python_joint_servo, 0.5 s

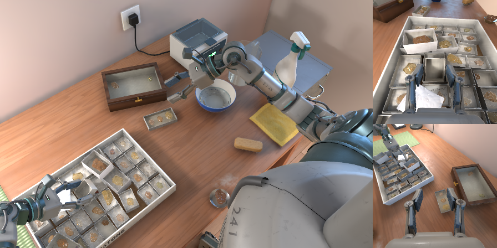R joints 19 37 -7 111 -107 71 -31, 521 -212 960, 48 67 -57, 81 -58 1, 56. L joints 45 39 -57 67 -62 68 -92, 517 159 801, -5 -84 -53, -100 5 0, 53. Torso joints 378. Base. Camera 66 209 1656, 39 -43 -81, -71 -71 3
right.servo_j([0.331, 0.653, -0.118, 1.941, -1.867, 1.244, -0.549])
right.gripper.move(0.056)
left.servo_j([0.784, 0.681, -0.997, 1.166, -1.077, 1.181, -1.610])
left.gripper.move(0.053)
torso.move(0.378)
base.move(0.000, 0.000, 0.000)

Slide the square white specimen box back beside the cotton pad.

left.servo_j([0.784, 0.679, -0.998, 1.165, -1.077, 1.181, -1.610])
left.gripper.move(0.041)
